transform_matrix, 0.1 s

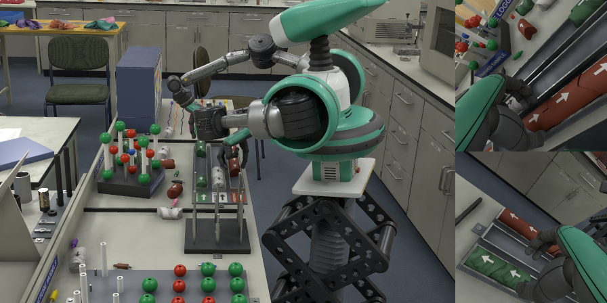R 514 -243 882, 3 -2 -100, -92 -40 -2, 43, tips 15 18 125, 24 76 125, 6 76 126, -10 40 66, -21 39 60. L 342 -129 838, -10 15 -98, -91 -42 3, 42, tips 15 -18 125, 24 -76 126, 6 -75 125, -10 -41 63, -22 -40 57. Base. Camera -273 1538 1562, 34 -87 -36, -93 -37 3
right matrix: 0.399 -0.917 0.029 0.514 -0.917 -0.399 -0.020 -0.243 0.030 -0.019 -0.999 0.882; gripper: 0.043; thumb: 0.015 0.018 0.125; index: 0.024 0.076 0.125; middle: 0.006 0.076 0.126; ring: -0.010 0.040 0.066; little: -0.021 0.039 0.060
left matrix: 0.409 -0.907 -0.099 0.342 -0.896 -0.420 0.146 -0.129 -0.174 0.029 -0.984 0.838; gripper: 0.042; thumb: 0.015 -0.018 0.125; index: 0.024 -0.076 0.126; middle: 0.006 -0.075 0.125; ring: -0.010 -0.041 0.063; little: -0.022 -0.040 0.057
base: 0.000 0.000 0.000

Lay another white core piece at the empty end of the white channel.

right matrix: 0.399 -0.917 0.030 0.514 -0.917 -0.399 -0.020 -0.243 0.030 -0.019 -0.999 0.882; little: -0.021 0.039 0.059
left matrix: 0.409 -0.907 -0.099 0.345 -0.896 -0.420 0.146 -0.132 -0.174 0.029 -0.984 0.861; gripper: 0.032; thumb: 0.016 -0.029 0.123; index: 0.023 -0.071 0.125; middle: 0.006 -0.070 0.124; ring: -0.010 -0.041 0.065; little: -0.021 -0.039 0.058
